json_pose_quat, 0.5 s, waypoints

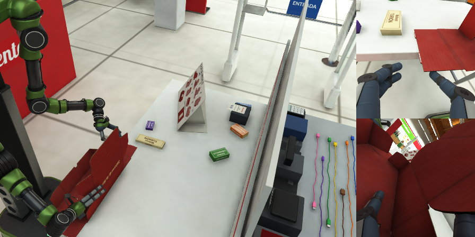R 561 -85 75, 27 96 1, 53 -15 84, 126, tips 0 -74 145, 12 73 147, -12 74 147. L 397 325 -6, 80 -13 -58, -16 -99 1, 56, tips 0 37 145, 12 -35 147, -12 -36 146. Base. Camera 1170 -736 1261, -26 72 -65, 92 38 6
{"right": {"position": [0.561, -0.085, 0.075], "rotation": [0.109, -0.291, -0.641, -0.702], "gripper": 0.126, "thumb": [0.000, -0.074, 0.145], "index": [0.012, 0.073, 0.147], "middle": [-0.012, 0.074, 0.147]}, "left": {"position": [0.397, 0.325, -0.006], "rotation": [0.039, 0.887, -0.070, 0.455], "gripper": 0.056, "thumb": [0.000, 0.037, 0.145], "index": [0.012, -0.035, 0.147], "middle": [-0.012, -0.036, 0.146]}, "base": [0.000, 0.000, 0.000]}

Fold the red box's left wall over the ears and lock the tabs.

{"right": {"position": [0.560, -0.086, 0.067], "rotation": [0.100, -0.290, -0.649, -0.696], "thumb": [0.000, -0.099, 0.130], "index": [0.012, 0.073, 0.148], "middle": [-0.012, 0.073, 0.147]}, "left": {"position": [0.421, 0.287, 0.090], "rotation": [0.148, 0.890, -0.067, 0.425], "thumb": [0.000, 0.037, 0.146], "index": [0.012, -0.036, 0.147]}}
